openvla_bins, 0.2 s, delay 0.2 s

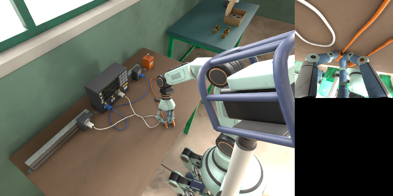R 117 139 1036, 8 92 38, 98 -15 15, 6, tips 0 -23 143, 4 0 143, -5 0 144. Base. Camera 885, 1 -65 -76

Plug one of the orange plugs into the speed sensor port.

128 125 126 128 128 127 52 128 128 128 128 128 128 128 128 128 128 128 128
